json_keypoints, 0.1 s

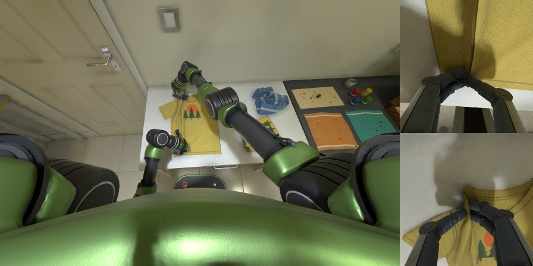R 682 127 797, 0 0 -100, 6 -100 0, 0, tips 0 -7 141, 12 11 145, -12 11 145. L 303 105 797, 0 0 -100, 6 -100 0, 0, tips 0 4 140, 12 -8 144, -12 -8 144. Base. Head 0 66. Camera 92 1 1536, 41 0 -91, 0 -100 0
{"right": {"points": [682.4, 126.9, 916.6, 681.6, 137.2, 796.6, 682.7, 116.9, 796.6], "thumb": [0.0, -6.5, 140.8], "index": [11.5, 10.9, 144.5], "middle": [-11.5, 10.9, 144.6]}, "left": {"points": [302.9, 104.5, 917.0, 303.4, 94.6, 797.0, 302.3, 114.6, 797.0], "thumb": [0.0, 4.5, 140.3], "index": [11.5, -7.9, 144.4], "middle": [-11.5, -8.3, 144.4]}, "base": [0.0, 0.0, 0.000], "head": [-0.001, 1.152]}

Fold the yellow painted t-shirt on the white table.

{"right": {"points": [683.1, 126.9, 928.2, 682.2, 137.0, 808.2, 683.4, 117.1, 808.2], "thumb": [0.0, 9.3, 132.6], "index": [11.5, -5.0, 137.3], "middle": [-11.5, -5.2, 137.3]}, "left": {"points": [302.9, 105.2, 928.4, 303.4, 95.3, 808.4, 302.2, 115.2, 808.4], "thumb": [0.0, -10.1, 132.3], "index": [11.5, 6.5, 137.9], "middle": [-11.5, 6.2, 137.5]}, "base": [0.1, 0.2, 0.000]}
